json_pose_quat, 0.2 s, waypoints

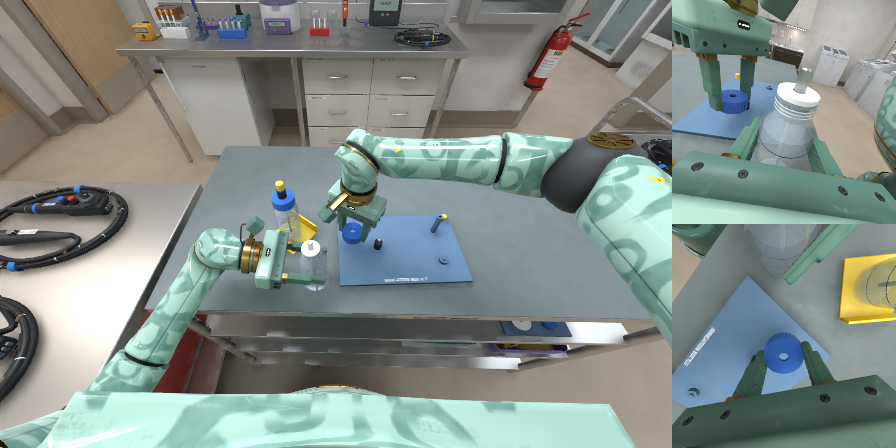R 457 -32 70, 0 1 -100, 50 87 1, 47. L 362 39 79, 0 -98 -21, -100 0 0, 57. Camera 120 1 532, 61 1 -79, 2 -100 0
{"right": {"position": [0.457, -0.032, 0.070], "rotation": [0.001, 0.257, 0.966, 0.006], "gripper": 0.047}, "left": {"position": [0.362, 0.039, 0.079], "rotation": [0.443, 0.551, -0.551, 0.443], "gripper": 0.057}}

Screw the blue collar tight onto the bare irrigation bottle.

{"right": {"position": [0.450, -0.023, 0.116], "rotation": [0.001, 0.155, 0.988, 0.002], "gripper": 0.037}, "left": {"position": [0.362, 0.040, 0.077], "rotation": [0.443, 0.552, -0.552, 0.442], "gripper": 0.047}}
